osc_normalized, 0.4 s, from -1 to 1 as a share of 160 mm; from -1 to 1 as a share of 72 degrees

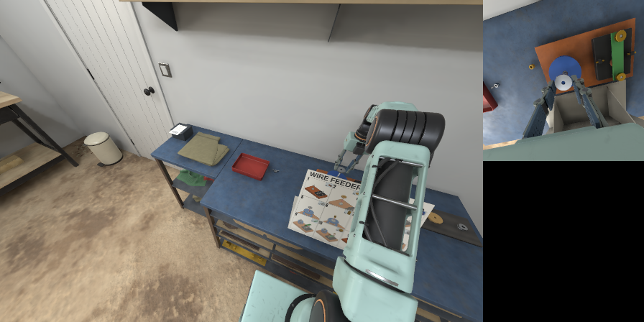R 671 -96 963, 1 0 -100, -2 -100 0, 39. Base. Camera -5 165 1544, 65 26 -71, 37 -93 0

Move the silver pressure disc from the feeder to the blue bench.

[-0.209, 0.442, 0.045, 0.000, 0.000, 0.000, 0.58, 0.000, 0.000, 0.000]
